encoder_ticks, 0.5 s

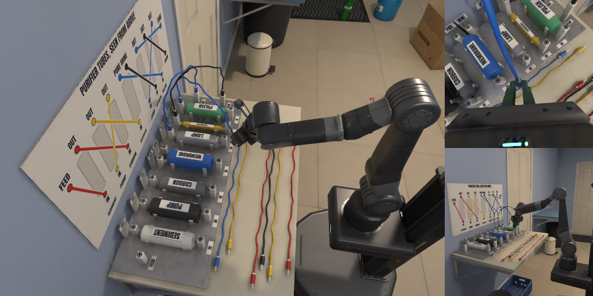R joints -6 19 87 -20 53 49, 584 -70 143, 40 -23 -89, -56 -83 -4, 13. Torso joints 325. Base. Camera 512 620 999, 11 -60 -79, -99 -17 0
1983,2264,3040,1821,2647,2611,13,325,0,0,2048

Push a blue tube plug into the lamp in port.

2053,2295,3146,1528,2381,2779,0,325,0,0,2048
